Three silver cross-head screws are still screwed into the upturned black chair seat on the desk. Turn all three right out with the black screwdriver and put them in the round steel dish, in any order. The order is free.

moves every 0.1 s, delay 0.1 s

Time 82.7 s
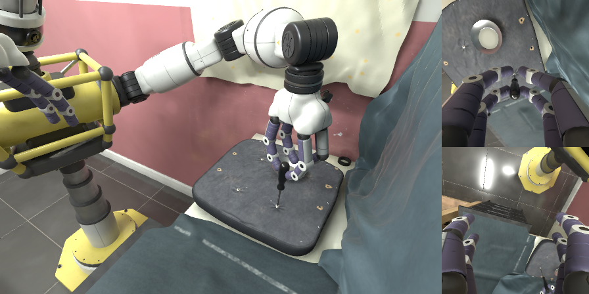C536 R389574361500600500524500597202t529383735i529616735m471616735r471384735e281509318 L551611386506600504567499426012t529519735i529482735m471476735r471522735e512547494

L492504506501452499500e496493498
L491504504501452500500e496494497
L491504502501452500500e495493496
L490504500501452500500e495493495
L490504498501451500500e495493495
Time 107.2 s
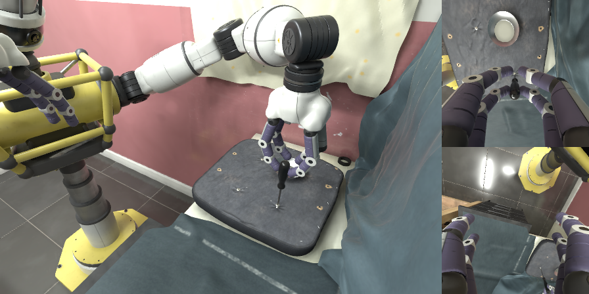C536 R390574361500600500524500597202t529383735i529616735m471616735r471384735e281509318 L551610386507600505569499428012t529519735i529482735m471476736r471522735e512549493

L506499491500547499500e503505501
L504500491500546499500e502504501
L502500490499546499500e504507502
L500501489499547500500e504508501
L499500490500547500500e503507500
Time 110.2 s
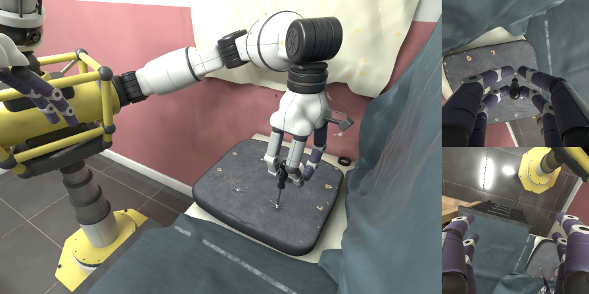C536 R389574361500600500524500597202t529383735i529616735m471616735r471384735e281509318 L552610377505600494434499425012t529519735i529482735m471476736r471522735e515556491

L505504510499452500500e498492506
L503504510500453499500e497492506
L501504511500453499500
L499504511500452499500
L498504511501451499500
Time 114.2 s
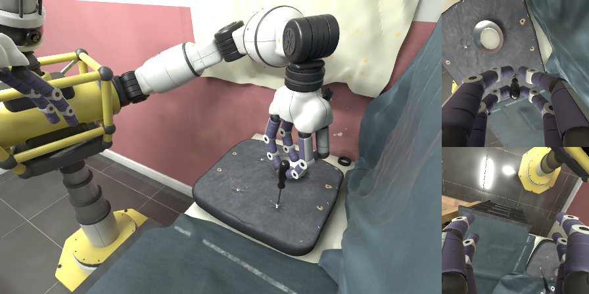C536 R389574361500600500524500597202t529383735i529616735m471616735r471384735e281509318 L553609384508600503546499411012t529519735i529482735m471476736r471522735e512549493

L502500490499546500500e504508501
L500500490499547499500e504507501
L498500490499546499500e503505500
L497500490500546499500
L495500491500546500500
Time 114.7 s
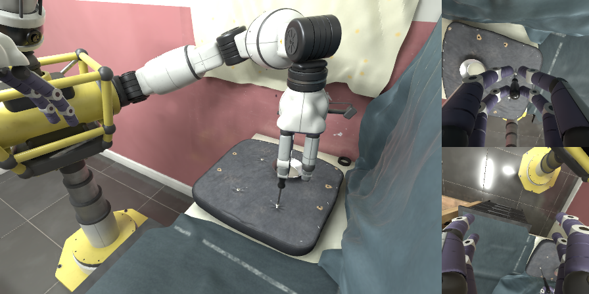C536 R389574361500600500524500597202t529383735i529616735m471616735r471384735e281509318 L553609379507600496459499409012t529519735i529482735m471476736r471522735e514553492

L493500492500547500500
L492500493499546500500
L491500494499547500500
L490501496500546500500e501505497
L489501498500547500500e501503495
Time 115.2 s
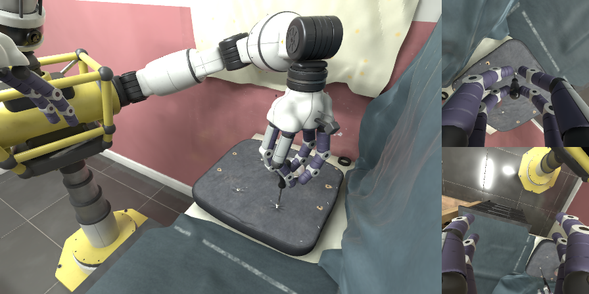C536 R390574361500600500524500597202t529383735i529616735m471616735r471384735e281509318 L548609375501600491403499475012t529519735i529482735m471476736r471522735e516558491

L489499500500548500500e501505496
L490499503500549500500e502507496
L490501505501549500500e501506495
L491501505501544500500e500503496
L493502504501535500500
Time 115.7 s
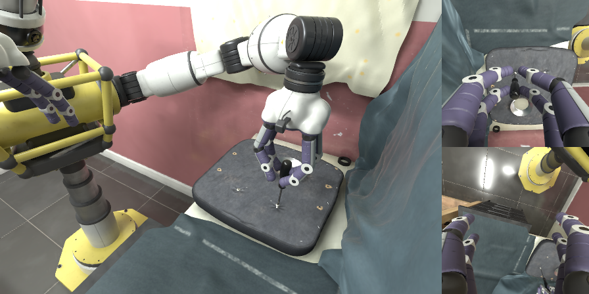C536 R390574361500600500524500597202t529383735i529616735m471616735r471384735e281509318 L542609376494600494426499568012t529519735i529482735m471476736r471522735e517561489

L498503502
L502504499501491501500
L505504496500471501500
L508504495500457500500
L510504495500451500500
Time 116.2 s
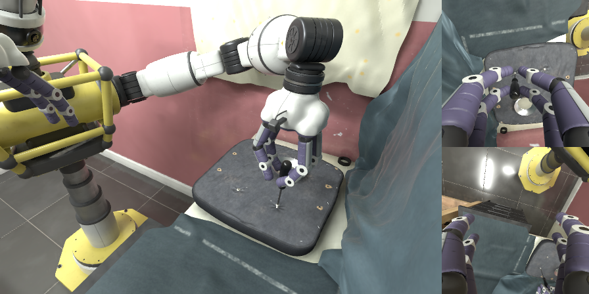C536 R389574361500600500524500597202t529383735i529616735m471616735r471384735e281509318 L543610375495600494414499550012t529519735i529482735m471476736r471522735e517561489

L511504496499450501500e499493506
L512504499499449500500
L512504501499451500500
L512504503499451500500
L511504505499452500500
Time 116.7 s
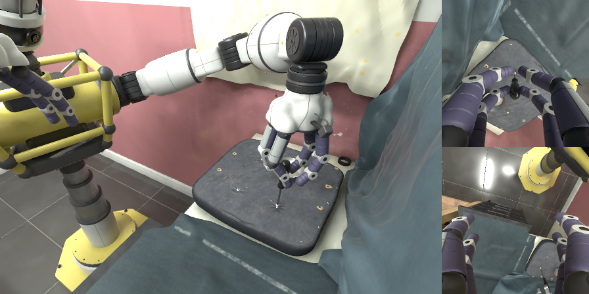C536 R389574361500600500524500597202t529383735i529616735m471616735r471384735e281509318 L548610375501600493405499469012t529519735i529482735m471476735r471522735e516558490

L509503506499453499500
L509504508499452499500e499493508
L507504509499453499500e498491507
L506504510499452499500e498492506
L503504511500452500500e498493504
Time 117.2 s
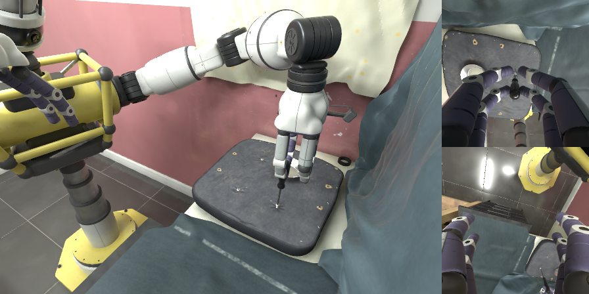C536 R389574361500600500524500597202t529383735i529616735m471616735r471384735e281509318 L553610379507600496464499407012t529519735i529482735m471476735r471522735e514554492

L501504511500452500500e498493503
L499504511500453499500e498493503
L497504510500453499500e497492502
L496504510501451499500
L495504508501452500500
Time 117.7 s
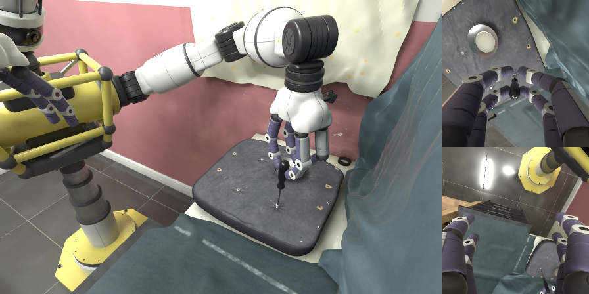C536 R389574361500600500524500597202t529383735i529616735m471616735r471384735e281509318 L552610385508600503558498419012t529519735i529482735m471476735r471522735e513549494

L493504507501453500500
L492504506501451500500
L491504504501452500500e496493496
L491504502501452500500e495492497
L491504501501452500500e496493495
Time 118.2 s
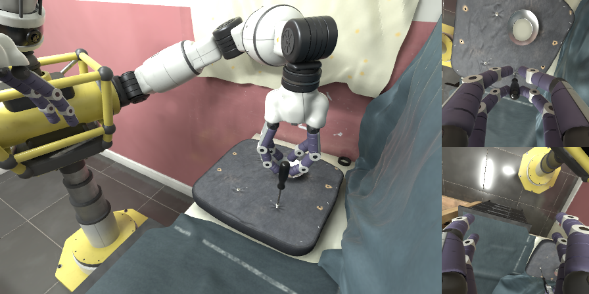C536 R389574361500600500524500597202t529383735i529616735m471616735r471384735e281509318 L547610388503600507599498485012t529519735i529482735m471476735r471522735e511547493

L490504499501451500500e496494496
L491504496501452500500e495494495
L491504495501453501500e495493495
L493503494501452501500e496494495
L495504492501451501500e496495495
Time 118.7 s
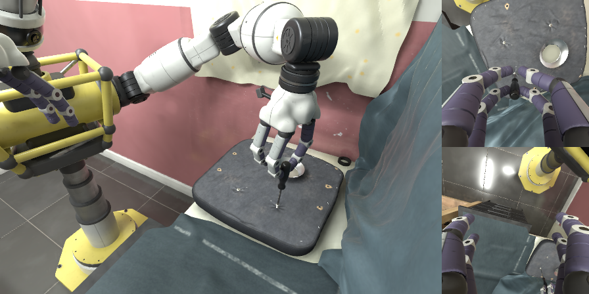C536 R389574361500600500524500597202t529383735i529616735m471616735r471384735e281509318 L542610386496600506573499569012t529519735i529482735m471476735r471522735e509542492

L495504491501452501500
L497504492501459501500
L499504493500469500500
L500504497500483501500
L500504500500494501500
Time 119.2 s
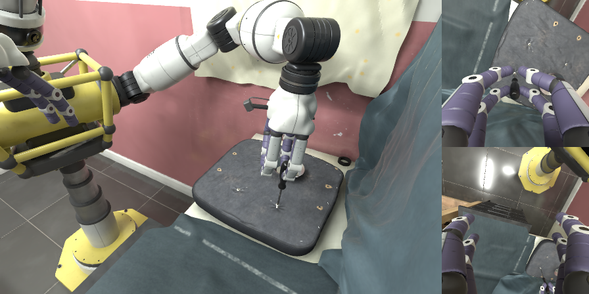C536 R389574361500600500524500597202t529383735i529616735m471616735r471384735e281509318 L539609382493600502509498600012t529519735i529482735m471476736r471522735e506539490

hold
hold
L501501503500511501500
L502499506501525501500
L504498508501537501500
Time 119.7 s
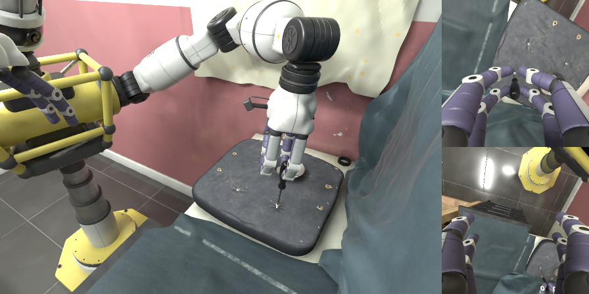C536 R390574361500600500524500597202t529383735i529616735m471616735r471384735e281509318 L540609383493600503525499597012t529519735i529482735m471476736r471522735e507540491

L505499509501545500500
L506500509500547500500e503504502
L507500508500547500500
L509500507501547499500
L509501504501546499500
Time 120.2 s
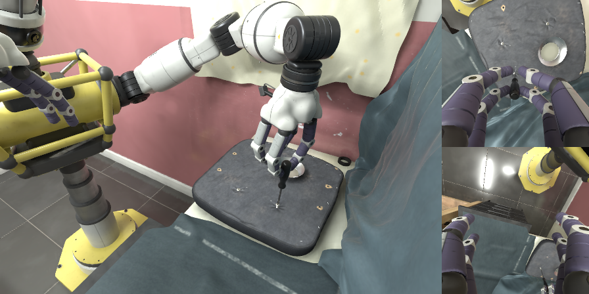C536 R389574361500600500524500597202t529383735i529616735m471616735r471384735e281509318 L544609388498600508591499542012t529519735i529482735m471476736r471522735e509544492

L510501502501546500500
L511500500500547500500e503505501
L510500499500546499500e502503502
L509500497500547498500e503504502
L509500495500547499500e503506502
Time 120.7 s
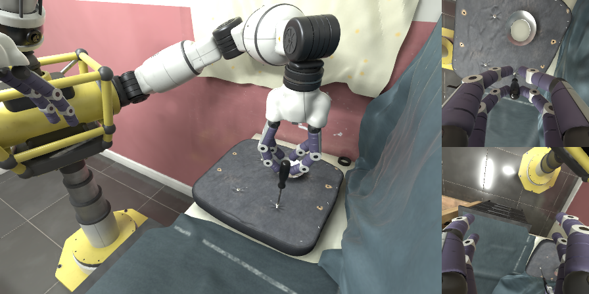C536 R389574361500600500524500597202t529383735i529616735m471616735r471384735e281509318 L549609388505600507590499456012t529519735i529482735m471476736r471522735e511547493

L509500493500547499500e503506501
L508500492500547499500e503506502
L505500491500546499500
L504500491499546499500
L502500490499547500500
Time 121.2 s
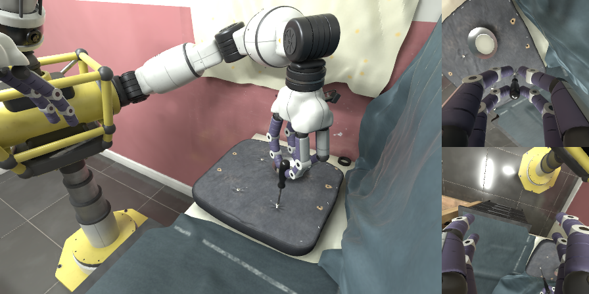C536 R389574361500600500524500597202t529383735i529616735m471616735r471384735e281509318 L553609383508600501522499402012t529519735i529482735m471476736r471522735e513551493

L501500490500547500500
L498500489500547500500e502506498
L496500489499546499500e502504500
L495500491499546499500e503506500
L493500492500547500500e502507499
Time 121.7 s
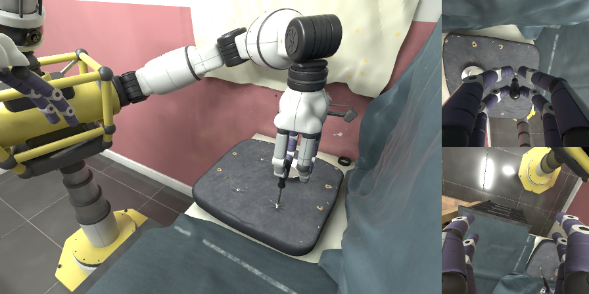C536 R389574361500600500524500597202t529383735i529616735m471616735r471384735e281509318 L552609377506600494444499417012t529519735i529482735m471476736r471522735e514554492

L492501493500547500500e502506497
L491500494500547500500
L490499497500546500500
L490500499500547500500
L489501500500548501500
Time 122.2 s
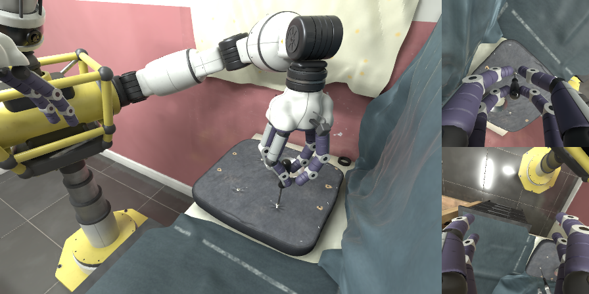C536 R390574361500600500524500597202t529383735i529616735m471616735r471384735e281509318 L546609374499600492400499503012t529519735i529482735m471476736r471522735e516559490

L489500502500548501500
L490500504500548500500e501504496
L492501505501544500500e499501496
L494502505501535500500
L497503502
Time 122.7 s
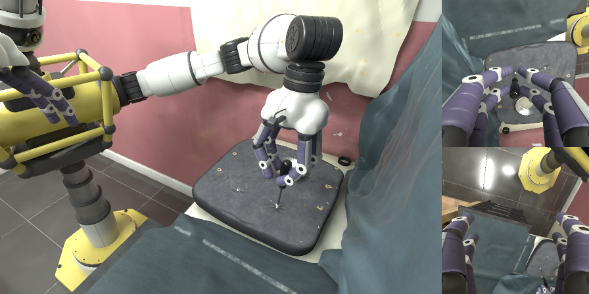C536 R389574361500600500524500597202t529383735i529616735m471616735r471384735e281509318 L541609377493600495435499576012t529519735i529482735m471476736r471522735e517562489

L501504499501492500500
L505504496501471501500
L509504494500457501500
L511504495500450500500e499495505
L511504497499450500500e499492508
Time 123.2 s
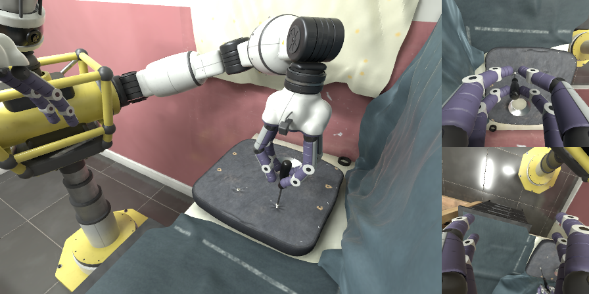C536 R389574361500600500524500597202t529383735i529616735m471616735r471384735e281509318 L544609375496600494406498534012t529519735i529482735m471476736r471522735e516560488

L511503499499450500500e500495508
L512504502499451500500e501497508
L512504503499451500500e500495508
L510503505499452499500
L510503506499451499500
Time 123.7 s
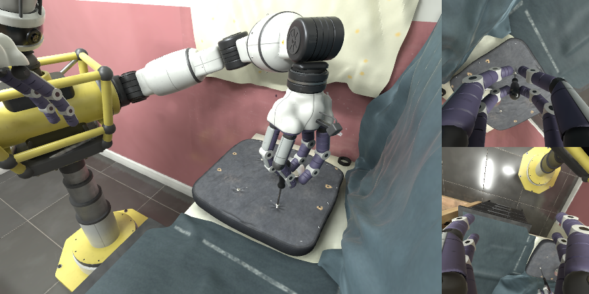C536 R389574361500600500524500597202t529383735i529616735m471616735r471384735e281509318 L550609376503600493416499445012t529519735i529482735m471476736r471522735e515556491

L509504507499453499500
L507504509499453500500
L505504510500452499500e497492507
L503504511500451499500e497490505
L501504510500452499500e497492504
